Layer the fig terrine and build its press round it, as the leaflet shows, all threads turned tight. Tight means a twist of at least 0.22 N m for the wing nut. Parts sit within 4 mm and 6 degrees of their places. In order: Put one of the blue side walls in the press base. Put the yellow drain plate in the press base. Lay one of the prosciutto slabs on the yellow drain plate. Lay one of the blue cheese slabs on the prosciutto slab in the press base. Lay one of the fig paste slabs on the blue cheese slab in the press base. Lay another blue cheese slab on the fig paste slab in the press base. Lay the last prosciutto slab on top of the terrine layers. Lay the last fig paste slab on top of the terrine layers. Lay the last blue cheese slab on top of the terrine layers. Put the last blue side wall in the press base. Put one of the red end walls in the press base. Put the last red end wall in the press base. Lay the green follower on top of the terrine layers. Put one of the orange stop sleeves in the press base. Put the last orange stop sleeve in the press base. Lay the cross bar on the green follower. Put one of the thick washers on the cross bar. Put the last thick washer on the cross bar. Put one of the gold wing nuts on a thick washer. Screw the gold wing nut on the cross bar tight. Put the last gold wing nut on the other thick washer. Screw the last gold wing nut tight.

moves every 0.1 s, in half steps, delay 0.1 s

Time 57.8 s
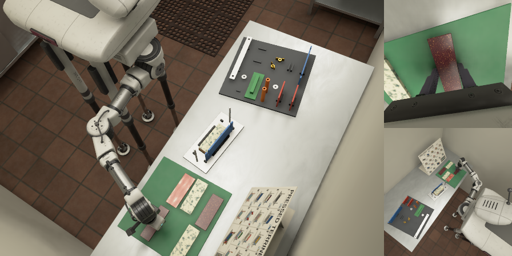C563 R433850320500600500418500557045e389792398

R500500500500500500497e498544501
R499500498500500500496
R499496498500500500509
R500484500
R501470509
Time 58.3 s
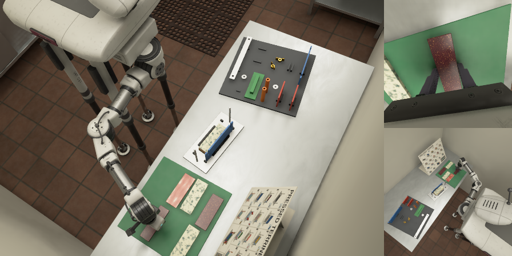C563 R433850320500600500418500557045e389793398

R503456536
R505450565500502500500
R503458589
R502474602500502500500e439538542
R502488609e439542547
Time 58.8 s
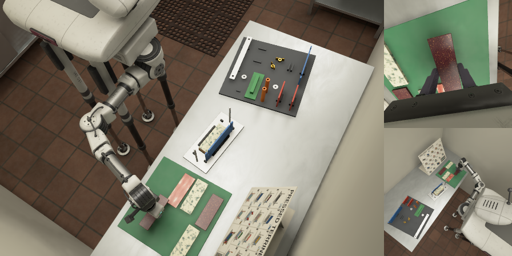C563 R434840331500600499418500557045e380789404

R503494611502504499500e443518549
R501494612
R501494612503502501500
R503496611503502501500e462526542
R505496612e463524544
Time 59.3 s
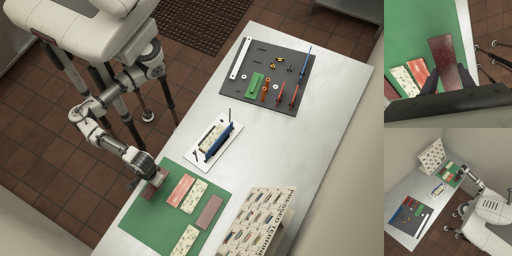C563 R435838360500600499419501559045e366795416

R510496611500502500500e469514538
R518494609500504500500e481522526
R528498607e492524514
R541494601e498498501
R556494595502502499500
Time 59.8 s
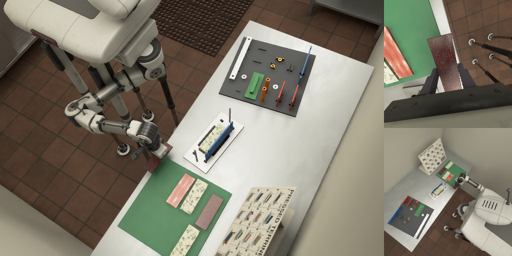C563 R439836388500600499421501561045e360801424

R572498583e524412471
R589496560502504499500e544398449
R598496545e573432427
R607498526502502499500e596470413
R610498510e606472416
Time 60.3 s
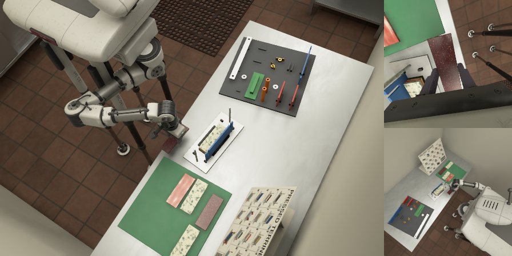C563 R458835407500600499422500563045e369786414

R608500504501502497500
R599500505
R583502505499502498500
R566504504
R546506502
